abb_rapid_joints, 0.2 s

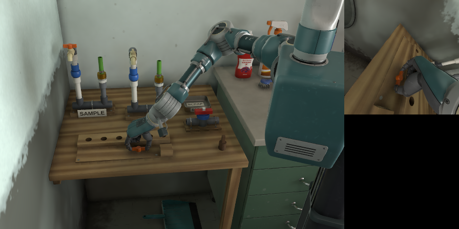R joints 80 47 -119 105 25 -45 71, 534 -148 21, 6 -16 -98, 93 37 -1, 28, tips 15 17 124, 16 77 125, 6 44 70, -10 40 62, -21 39 56. Torso joints 744. Base. Camera 131 734 793, 25 -80 -54, -95 -32 3
MoveAbsJ [80.5,46.9,-119.0,105.3,25.3,-45.3,70.6], vmax, fine, tool0;
g_MoveTo 28.3;
Set_thumb [15.2,17.0,124.3];
Set_index [15.6,77.0,125.4];
Set_middle [6.2,43.7,70.3];
Set_ring [-9.7,40.1,62.4];
Set_little [-20.6,39.0,55.9];
Set_torso [743.6];
Set_base [0.0,0.0,0.0];

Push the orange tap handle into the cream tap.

MoveAbsJ [80.5,46.8,-119.1,105.3,25.4,-45.3,70.5], vmax, fine, tool0;
g_MoveTo 13.3;
Set_thumb [16.1,31.7,122.2];
Set_index [17.0,62.0,123.3];
Set_middle [6.1,43.7,67.3];
Set_ring [-9.7,40.1,59.4];
Set_little [-19.9,38.8,54.4];
